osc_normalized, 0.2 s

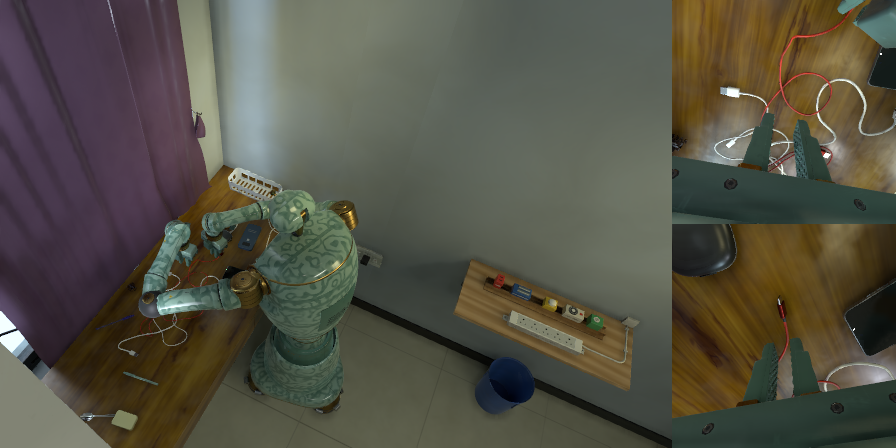R 462 120 301, 0 7 -100, -100 -10 -1, 15. L 460 261 383, 0 -1 -100, -91 -41 0, 22. Base. Camera -570 743 2120, 35 -50 -80, -71 -69 12

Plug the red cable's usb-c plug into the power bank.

[-0.012, 0.002, -0.081, -0.050, -0.008, -0.033, 0.75, 0.000, 0.000, 0.000, 0.000, 0.000, 0.000, 0.60, 0.000, 0.000, 0.000]
